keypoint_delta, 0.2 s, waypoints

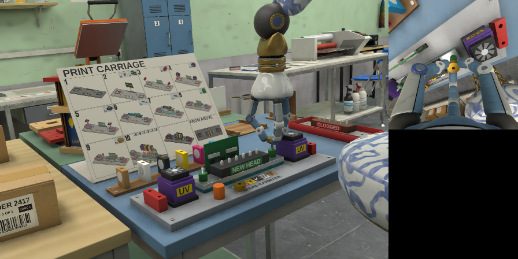R 159 238 827, -2 100 2, 91 3 -41, 19, tips 0 -17 146, 16 9 146, -15 9 146. Base. Camera 304, -2 24 97, 100 8 0

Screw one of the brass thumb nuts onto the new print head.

R500504500513501494486500506t500513493i482489489m517491491 B500500500
